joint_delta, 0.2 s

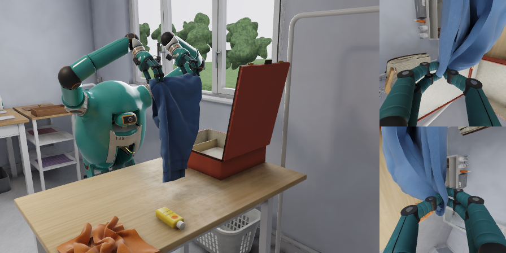R joints 130 55 -57 96 -107 99 -113, 571 -83 488, 74 3 -67, 67 -2 74, 1, tips 0 -8 144, 12 11 147, -12 9 147. L joints 136 60 -65 97 -103 97 -117, 572 115 500, 75 3 -66, -66 3 -75, 0, tips 0 5 144, 12 -13 144, -12 -8 147. Torso joints 425. Base. Camera 1625 -822 624, -73 63 -25, 65 76 -1

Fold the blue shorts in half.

R478513514494499468509499t500523486i500478489m500477488 L524461479440483520454501t500476484i500514494m500523488 B500500500
